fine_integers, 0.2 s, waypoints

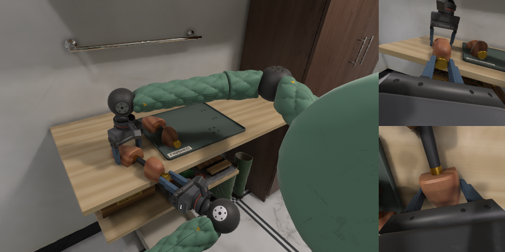R 737 117 15, 0 0 -100, -46 89 0, 83. L 565 31 24, 90 44 1, 44 -89 -7, 31. Base. Camera 58 207 546, 77 -37 -52, -41 -91 4
73679,11749,1457,7430,-30503,-60,8293,56515,3072,2366,-19462,-3784,-19308,3050,0,0,0

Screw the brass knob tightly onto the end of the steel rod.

73673,11813,1400,7301,-30537,-75,7310,56604,3093,2122,-18494,321,-16615,2054,-3,5,4
